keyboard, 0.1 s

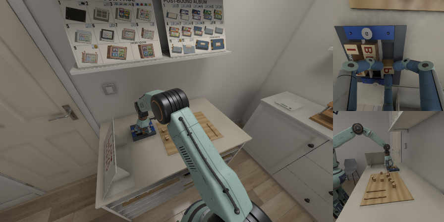R -172 673 547, -8 99 6, -13 5 -99, 25, tips 0 -21 133, 17 9 132, -18 10 133. Base. Camera 722, 0 65 76, 100 0 0

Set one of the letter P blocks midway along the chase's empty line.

> a1 f2 w1 k1 x15
